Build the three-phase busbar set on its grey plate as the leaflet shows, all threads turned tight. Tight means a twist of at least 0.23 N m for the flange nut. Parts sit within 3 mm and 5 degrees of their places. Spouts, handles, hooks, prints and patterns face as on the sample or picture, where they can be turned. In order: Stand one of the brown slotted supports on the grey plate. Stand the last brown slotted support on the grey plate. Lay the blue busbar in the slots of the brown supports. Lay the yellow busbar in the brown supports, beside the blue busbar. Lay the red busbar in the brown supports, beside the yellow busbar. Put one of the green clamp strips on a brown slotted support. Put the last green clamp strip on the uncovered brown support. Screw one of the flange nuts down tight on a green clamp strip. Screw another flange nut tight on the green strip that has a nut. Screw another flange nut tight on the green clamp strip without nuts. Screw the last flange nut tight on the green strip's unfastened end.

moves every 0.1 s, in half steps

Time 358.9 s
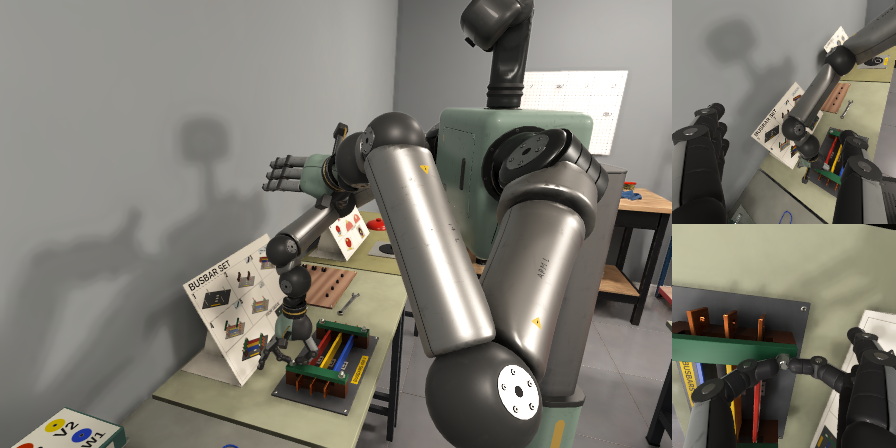C517 R470659460493600500401493514009t500485628i523578645m500512629r477587641e500570525 L485540434460536584588542523126t500576645i523426647m500426647r477426647e535563325

R507500504500474500500t500497501
R505500503500436500500m500501500e485476505
R502500501500408500500t500496500m500503500r500499501e478460506
R502500501500398500500t500495500i500508496m500505500r500505497
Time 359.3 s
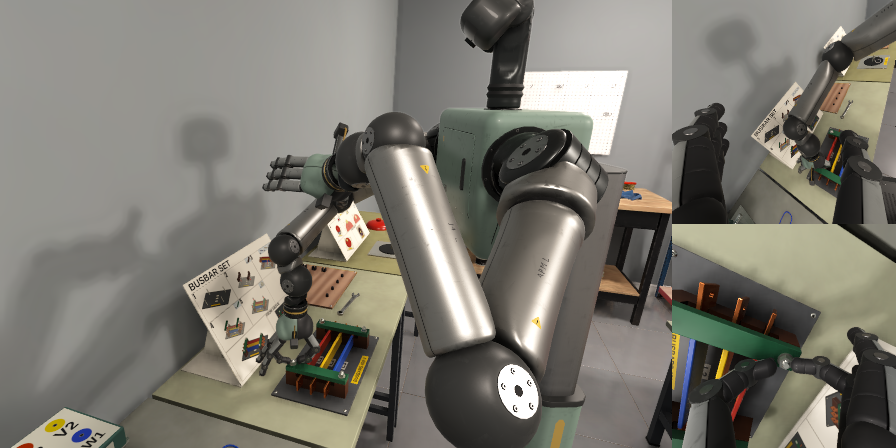C517 R471659460494600498404493474015t500483629i523578645m500515630r477588641e498565527 L485540434460536584588542523126t500576645i523426647m500426647r477426647e534564325

R502498501498396499500i500514493m500505501r500510493
R502498501498396499500i500518490m500504501r500511492e486470504
R499496502497394501500t500499500i500516490m500501501
R500498500497398501500i500511491r500507494
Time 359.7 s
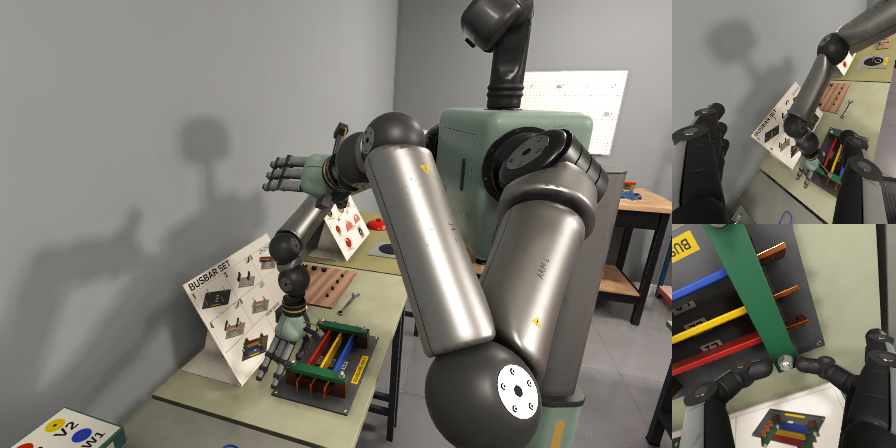C517 R471659460497600495451494413023t500479629i523595636m500520631r477597634e495559527 L485540434460536584588542523126t500576645i523426647m500426647r477426647e534564325

R502498501497398501500i500507494r500504496
R502498501493396500500r500504496
R502498501488396497500i500504496r500504496
R501498503484396495500r500502498
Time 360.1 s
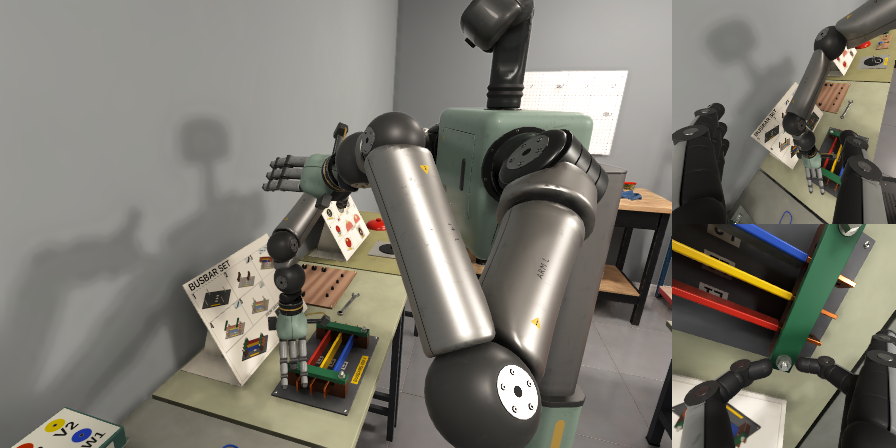C517 R471659459503599490525489404023t500479629i523598633m500519631r477598633e493554528 L485540434460536584588542523126t500576645i523426647m500426647r477426647e534564325

R499498502483396493500
R501498503490396494500
R500498500495396497500r500505495
R501498498498396499500i500504496e480468426
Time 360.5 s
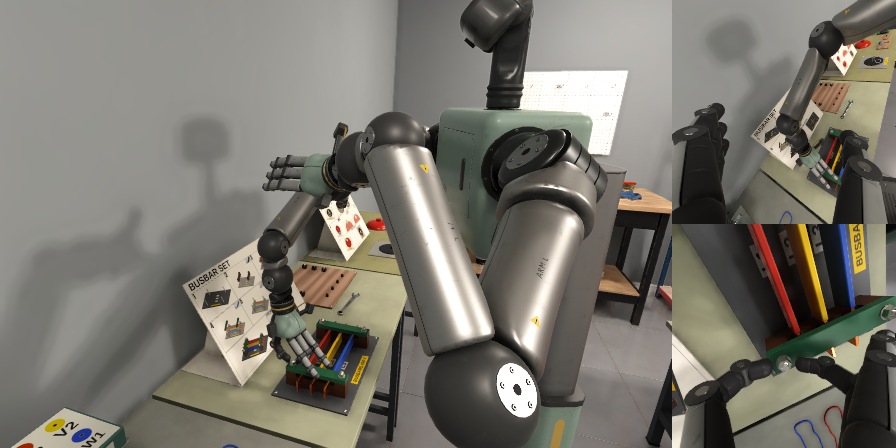C517 R471659460516598490584481450023t500479629i523598633m500519631r477597634e490549521 L485540435460537584588542523126t500576645i523426647m500426647r477426647e534564325

R501498498500396500500
R501496498498396503500
R504498500499398506500
R502498504496398511500i500504496
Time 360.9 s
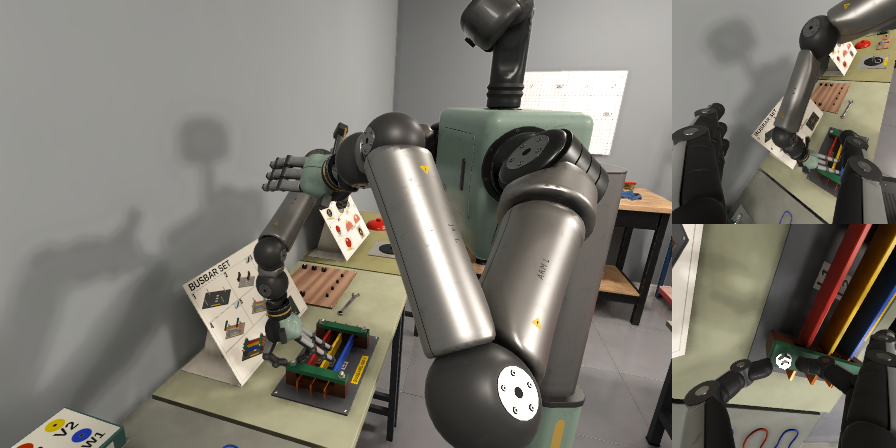C517 R471659459516599503596483523023t500479629i523598633m500519631r477598633e488542508 L485540434460536584588542523126t500576645i523426647m500426647r477426647e534563325

R504498505493396517500t500502500i500505496m500498500e495472488
R504498505490396513500t500505500m500495500e497488505
R504498505492402507500m500495500e499502513
R503500502495424504500t500504500m500495500
